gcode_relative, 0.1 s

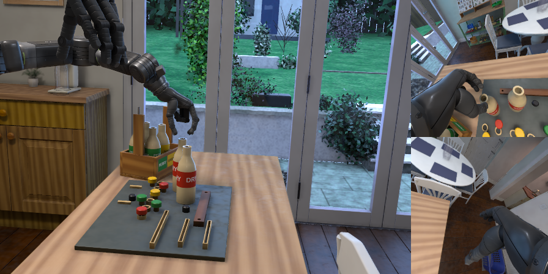R 595 -287 461, 0 0 -100, 94 -34 0, 96, tips 15 -12 123, 21 106 124, 4 106 125, -13 107 122, -28 104 102. L 567 384 207, 15 -22 -96, -82 -57 0, 35, tips 15 -22 124, 24 -72 126, 7 -72 125, -10 -40 66, -21 -39 60. Base. Camera 898 -899 494, -19 96 -23, 98 21 4

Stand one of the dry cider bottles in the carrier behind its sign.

T2 G91 G1 X-0.1 Y0.2 Z-6.0 A0.6 B0.0 C0.0 S35.2
